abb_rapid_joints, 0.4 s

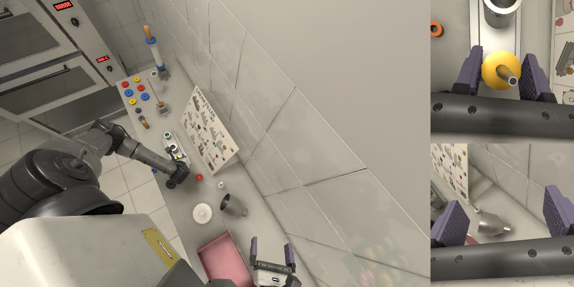R joints -46 -6 6 140 59 -49 115, 250 -155 394, 77 54 -35, 57 -82 0, 94. L joints 10 45 -79 92 -6 -83 -35, 243 363 106, 27 59 -76, 91 -41 0, 46. Torso joints 677. Base. Head 45 69. Camera 199 39 1010, 26 26 -93, 71 -71 0
T_ROB_R: MoveAbsJ [-45.8,-6.0,6.3,140.1,59.0,-49.1,114.6], vmax, fine, tool0;
T_ROB_R: g_MoveTo 94.0;
T_ROB_L: MoveAbsJ [10.1,44.9,-79.4,92.4,-5.9,-82.7,-34.9], vmax, fine, tool0;
T_ROB_L: g_MoveTo 46.2;
Set_torso [677.1];
Set_base [0.0,0.0,0.0];
Set_head [44.9,68.8];

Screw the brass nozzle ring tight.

T_ROB_R: MoveAbsJ [-45.7,-6.1,6.3,140.2,58.9,-49.2,114.8], vmax, fine, tool0;
T_ROB_L: MoveAbsJ [15.9,54.5,-97.6,93.4,-37.0,-54.9,-49.8], vmax, fine, tool0;
T_ROB_L: g_MoveTo 40.4;
Set_base [0.0,0.1,0.0];
Set_head [44.8,68.7];
